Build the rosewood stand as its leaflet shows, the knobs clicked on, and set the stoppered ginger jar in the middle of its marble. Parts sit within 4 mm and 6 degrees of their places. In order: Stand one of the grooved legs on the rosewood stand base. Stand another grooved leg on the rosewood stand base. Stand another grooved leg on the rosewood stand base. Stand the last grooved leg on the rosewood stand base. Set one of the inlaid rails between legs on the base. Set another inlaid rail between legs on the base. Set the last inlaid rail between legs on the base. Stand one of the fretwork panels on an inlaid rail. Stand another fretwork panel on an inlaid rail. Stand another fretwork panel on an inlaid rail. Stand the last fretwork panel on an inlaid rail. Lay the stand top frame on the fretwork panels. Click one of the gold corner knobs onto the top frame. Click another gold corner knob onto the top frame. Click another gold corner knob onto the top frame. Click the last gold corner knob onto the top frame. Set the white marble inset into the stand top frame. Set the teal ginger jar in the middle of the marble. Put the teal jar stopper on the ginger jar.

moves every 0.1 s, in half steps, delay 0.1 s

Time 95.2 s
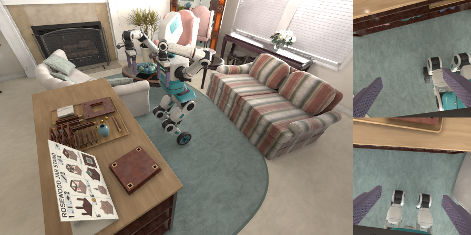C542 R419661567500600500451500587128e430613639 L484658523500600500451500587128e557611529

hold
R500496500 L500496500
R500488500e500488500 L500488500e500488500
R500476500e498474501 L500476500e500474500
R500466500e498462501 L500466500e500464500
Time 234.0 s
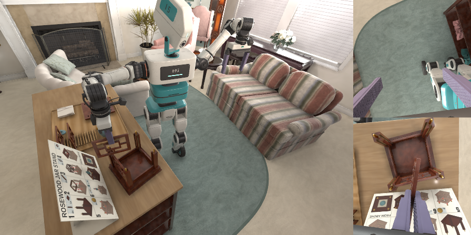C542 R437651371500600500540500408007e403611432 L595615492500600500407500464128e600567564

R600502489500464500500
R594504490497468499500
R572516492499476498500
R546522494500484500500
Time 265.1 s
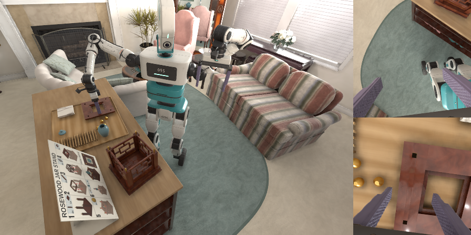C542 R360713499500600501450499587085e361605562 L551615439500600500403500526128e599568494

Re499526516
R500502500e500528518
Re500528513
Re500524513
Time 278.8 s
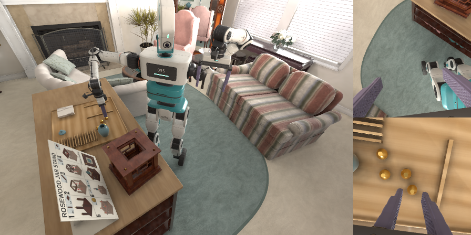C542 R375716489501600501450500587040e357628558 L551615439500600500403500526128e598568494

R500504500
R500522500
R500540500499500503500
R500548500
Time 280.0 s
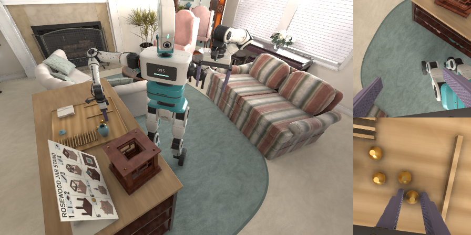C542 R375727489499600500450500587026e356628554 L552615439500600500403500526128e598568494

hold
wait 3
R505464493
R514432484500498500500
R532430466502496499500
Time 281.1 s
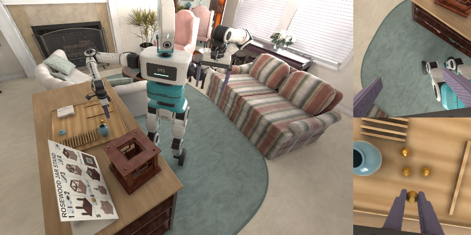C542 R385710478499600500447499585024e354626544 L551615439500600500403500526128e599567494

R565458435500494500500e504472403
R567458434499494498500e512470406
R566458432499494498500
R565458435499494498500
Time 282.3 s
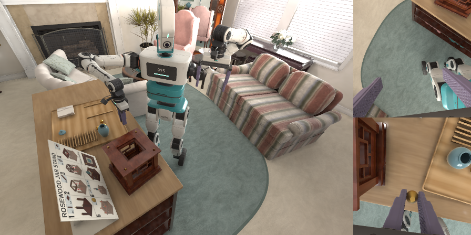C542 R430682434499600500437499577024e375608485 L551615439500600500403500526128e599567494

R565460435497492499500
R561468439498494501500
R556480444498496501500
R546500454497496499500
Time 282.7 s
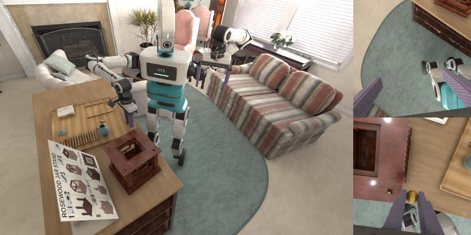C542 R444673420499600501433499574024e391605472 L551615439500600500403500526128e599568494

R532514466497496499500
R515512481e520502490
hold
hold
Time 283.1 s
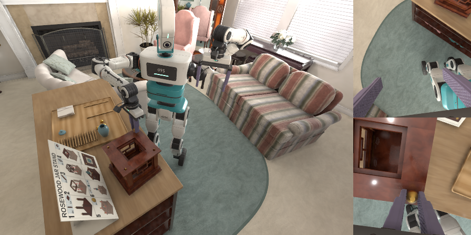C542 R451674413499600500431499573024e400606467 L552615439500600500403500526128e599568494

hold
R498506501
R498512501
R498514501
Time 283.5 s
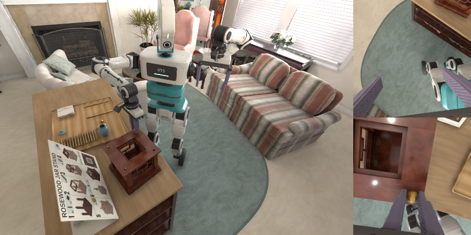C542 R451675412499600499431500573024e400606467 L552615439500600500403500526128e599568494

R498516501
R500518500
R500520500
R500524500
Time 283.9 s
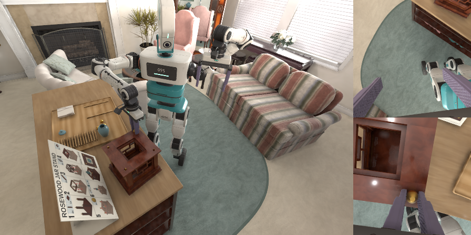C542 R451678413499600499431500573024e400608467 L552615439500600500403500526128e599568494

R499528498
R499528498
hold
hold
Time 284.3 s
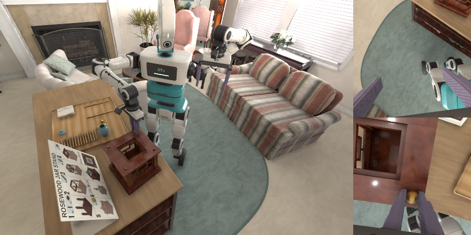C542 R451678413499600499431500573024e400608467 L552615440500600500403500526128e599568494

R497516499
R497508499
R498500501
R498496501
R498494501
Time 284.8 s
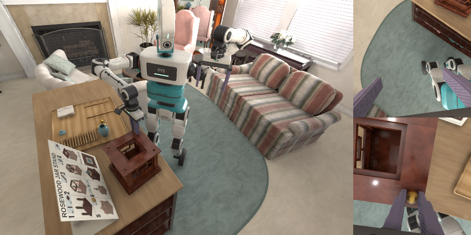C542 R451678413499600499431500573024e399608467 L552615439500600500403500526128e599568494

hold
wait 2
R498498501
R498502501501500502516
hold
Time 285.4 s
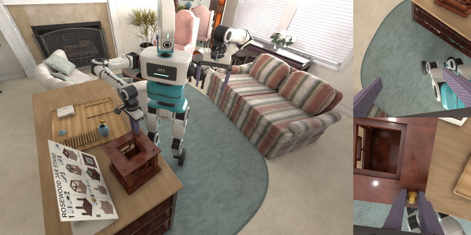C542 R451678413500600499431500573024e399608467 L552615439500600500403500526128e599568494

R500500500
hold
hold
hold
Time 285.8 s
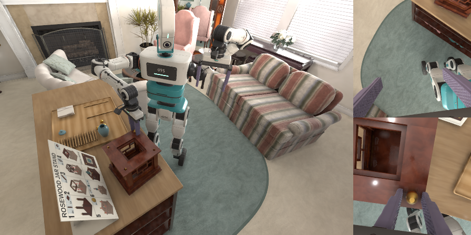C542 R451678412499600499431500573040e399608467 L551615439500600500403500526128e599568494

hold
hold
R498464501
R493430504e499462512
R470428520500504500500e475458526
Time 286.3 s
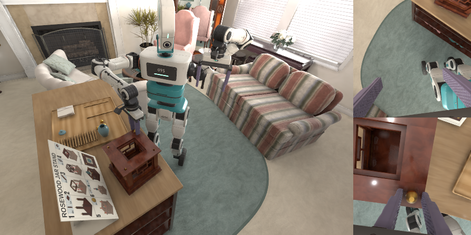C542 R451675413499600500431499573040e400607467 L551615439500600500403500526128e599568494

R442446537500506500500
R422476545502506499500
R413502550502506499500
R412522552502508499500
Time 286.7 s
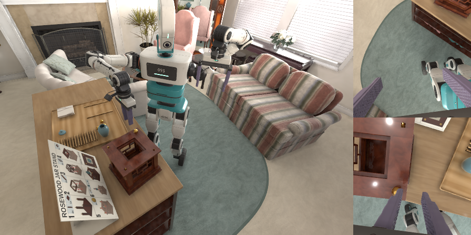C542 R440663419499600499434500575040e389601475 L552615439500600500403500526128e599568494

R415532553502508499500e429514562
R417538552503506501500
R418540550501506502500
R418542550503508501500
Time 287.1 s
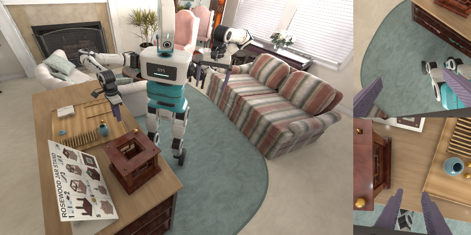C542 R423668429500600499438500578040e373604489 L551615439500600500403500526128e599568494

R418540550502508499500
R418540550500506500500
R418542550501506502500e463526576
R418540550503506501500e471520574
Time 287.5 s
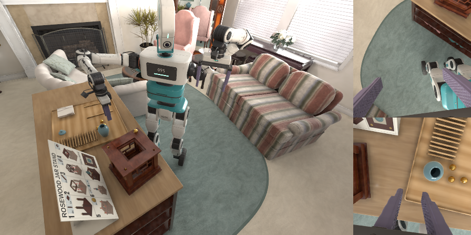C542 R402679442500600499442501582040e361611505 L552615439500600500403500526128e599568494

R418540550503506501500
R418540550501508502500
R419542549500508500500
R425550546502506499500
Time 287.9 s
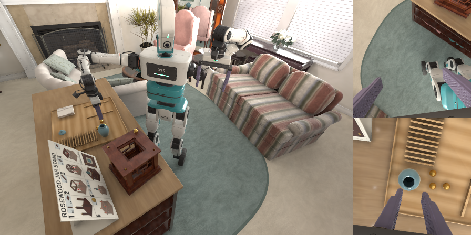C542 R383688453500600500447500585040e355617522 L552615439500600500403500526128e599568494

R433562540503506501500
R457576525501504502500
R481586512
R494582505
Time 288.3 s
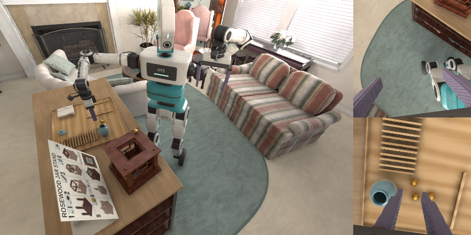C542 R370702461500600501450499587040e354623533 L551615439500600500403500526128e599568494

R497564499e502508487
R500536500e500502491
R502510499e499500498
Re498500501
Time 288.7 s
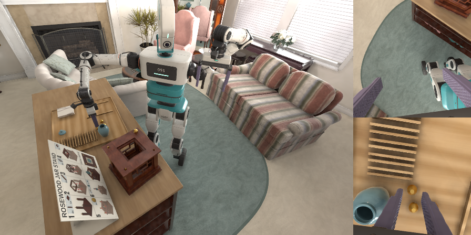C542 R369716461500600501450499587040e354625531 L551615439500600500403500526128e599567494

hold
R500502500
R500522500
R500542500
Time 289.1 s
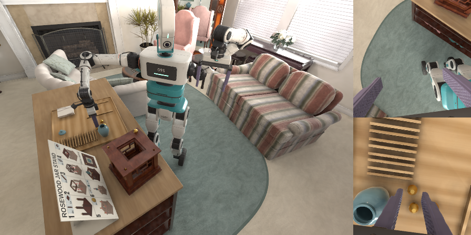C542 R369717461500600501450499587040e354625531 L552615439500600500403500526128e599567494

R498548501
R500544500497498499500
R500526500
R500508500
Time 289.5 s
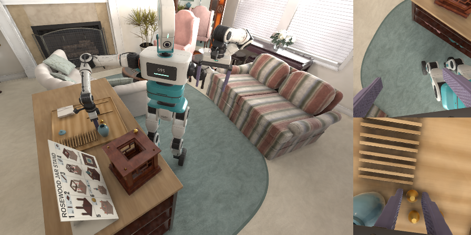C542 R369726462500600500450500586040e354627528 L551615439500600500403500526128e599567494

hold
R500500500500500500460
hold
hold
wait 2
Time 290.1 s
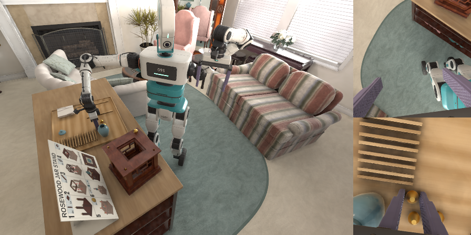C542 R369727461500600500450500586031e354628528 L552615439500600500403500526128e599567494

hold
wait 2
R500462500
R500422500
R500400500
